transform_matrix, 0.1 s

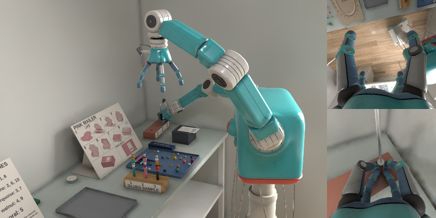R 576 -768 888, 58 -56 -59, -79 -23 -57, 12, tips 0 -12 122, 12 0 121, 0 13 123, -13 0 123. L 401 288 1399, 1 0 -100, 25 -97 1, 126, tips 0 73 123, 73 0 123, 0 -73 123, -73 0 123. Base. Camera 203 1512 1713, 15 -94 -31, -99 -14 -4
right matrix: -0.184 -0.792 0.582 0.576 -0.797 -0.226 -0.559 -0.768 0.574 -0.568 -0.590 0.888; gripper: 0.012; thumb: 0.000 -0.012 0.122; index: 0.012 0.000 0.121; middle: 0.000 0.013 0.123; ring: -0.013 0.000 0.123
left matrix: 0.968 0.252 0.010 0.401 0.252 -0.968 -0.004 0.288 0.008 0.007 -1.000 1.399; gripper: 0.126; thumb: 0.000 0.073 0.123; index: 0.073 0.000 0.123; middle: 0.000 -0.073 0.123; ring: -0.073 0.000 0.123
base: 0.000 0.000 0.000

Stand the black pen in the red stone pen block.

right matrix: -0.181 -0.793 0.582 0.575 -0.800 -0.226 -0.556 -0.767 0.573 -0.566 -0.593 0.887; gripper: 0.000; thumb: -0.001 -0.008 0.120; index: 0.008 0.003 0.119; middle: -0.003 0.002 0.117; ring: -0.003 0.003 0.118
left matrix: 0.968 0.252 0.010 0.401 0.252 -0.968 -0.005 0.289 0.008 0.007 -1.000 1.399
